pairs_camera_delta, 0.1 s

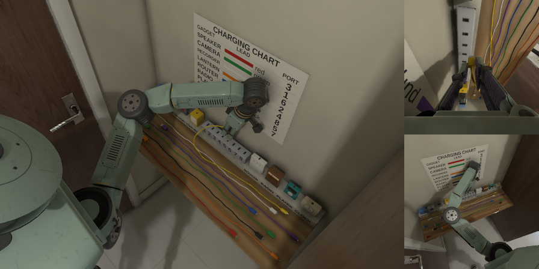R 100 -8 1044, -21 46 86, -64 61 -48, 15. Base. Camera 960, 1 -62 -79

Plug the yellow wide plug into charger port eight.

position x=+47 y=+29 z=-11 rotation rx=+3.4 ry=+4.1 rz=+4.4 grip=-9
